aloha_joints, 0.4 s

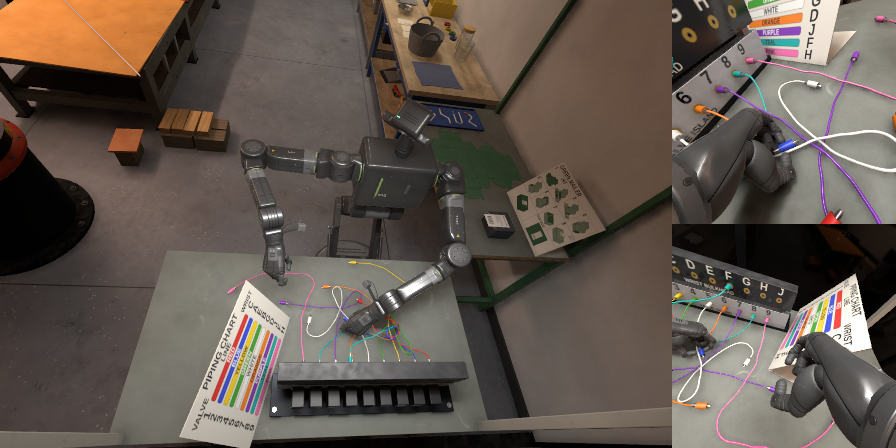R joints 95 97 -90 117 86 -52 39, 404 -401 1053, 6 35 -93, 98 -17 0, 14, tips 18 27 106, 17 68 107, 7 43 74, -10 40 66, -21 40 59. L joints 71 4 -94 63 82 -36 18, 499 -156 848, -22 -22 -95, -70 72 0, 6, tips 17 -31 106, 18 -61 108, 6 -44 74, -10 -41 66, -21 -39 60. Torso joints 335. Base. Camera 866 -398 2057, -56 14 -81, 3 99 15
[1.239, 0.062, -1.634, 1.096, 1.427, -0.631, 0.310, 0.07, 0.017, -0.031, 0.106, 0.018, -0.061, 0.108, 0.006, -0.044, 0.074, -0.010, -0.041, 0.066, -0.021, -0.039, 0.060, 1.651, 1.686, -1.576, 2.049, 1.509, -0.900, 0.689, 0.14, 0.018, 0.027, 0.106, 0.017, 0.068, 0.107, 0.007, 0.043, 0.074, -0.010, 0.040, 0.066, -0.021, 0.040, 0.059, 0.335, 0.000, 0.000, 0.000]

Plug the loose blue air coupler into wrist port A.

[1.239, 0.062, -1.634, 1.096, 1.427, -0.631, 0.310, 0.02, 0.017, -0.035, 0.106, 0.018, -0.061, 0.107, 0.006, -0.044, 0.073, -0.010, -0.040, 0.065, -0.021, -0.039, 0.059, 1.651, 1.686, -1.576, 2.049, 1.509, -0.901, 0.689, 0.14, 0.018, 0.027, 0.106, 0.017, 0.068, 0.107, 0.007, 0.043, 0.074, -0.010, 0.041, 0.066, -0.021, 0.040, 0.059, 0.335, 0.000, 0.000, 0.000]
